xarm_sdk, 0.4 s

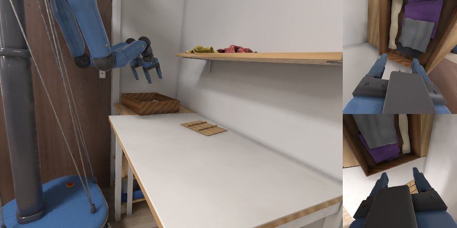R 571 -6 223, 40 0 -92, 92 -1 40, 70. L 573 179 223, 40 -1 -92, -92 1 -40, 70. Base. Camera -70 -1105 336, 57 79 -25, 82 -56 8
right.set_servo_cartesian([570.9, -6.3, 223.4, 156.4, -0.3, 89.8])
right.set_gripper_position(633)
left.set_servo_cartesian([572.8, 178.6, 222.9, -156.6, -0.2, -90.5])
left.set_gripper_position(635)
base.move(0.0, 0.0, 0.0)

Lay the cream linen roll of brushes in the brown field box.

right.set_servo_cartesian([508.7, -54.3, 218.4, 153.5, 0.0, 89.5])
right.set_gripper_position(723)
left.set_servo_cartesian([510.7, 171.3, 218.6, -153.6, -0.1, -90.6])
left.set_gripper_position(726)
